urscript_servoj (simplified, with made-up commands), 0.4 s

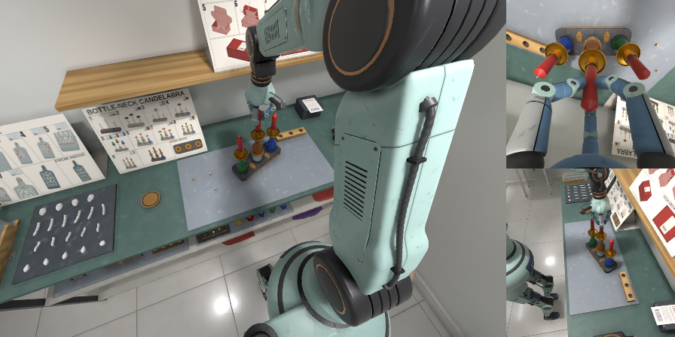R joints 1 19 96 0 55 -83, 512 -10 289, 8 0 -100, 15 99 1, 15, tips 0 -16 146, 14 8 146, -14 8 146. Torso joints 306. Base. Head -20 57. Camera 36 186 746, 51 -19 -84, -35 -94 0
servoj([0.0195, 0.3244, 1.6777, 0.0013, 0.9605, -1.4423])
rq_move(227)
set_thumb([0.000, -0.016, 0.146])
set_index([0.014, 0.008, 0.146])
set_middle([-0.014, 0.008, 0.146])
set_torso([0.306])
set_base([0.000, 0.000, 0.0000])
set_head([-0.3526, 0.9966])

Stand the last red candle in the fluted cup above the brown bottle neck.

servoj([0.0221, 0.3377, 1.6863, 0.0081, 0.9445, -1.4484])
rq_move(254)
set_thumb([0.000, -0.004, 0.140])
set_index([-0.001, -0.002, 0.137])
set_middle([0.000, -0.001, 0.138])
